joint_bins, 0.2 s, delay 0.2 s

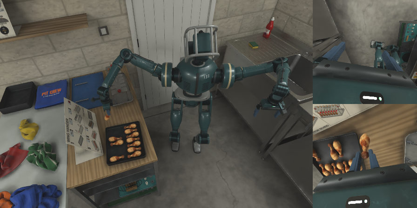R joints 11 121 -41 90 -59 63 49, 295 -634 980, 3 -6 -100, -93 -36 0, 23. L joints -1 111 16 110 115 -95 24, 352 411 1099, 0 0 -100, 0 -100 0, 110. Torso joints 379. Base. Camera 1118 -125 1998, -67 -12 -73, -11 99 -6

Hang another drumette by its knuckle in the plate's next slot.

150 135 93 117 140 132 89 51 128 128 128 128 128 128 128 255 128 128 128 128
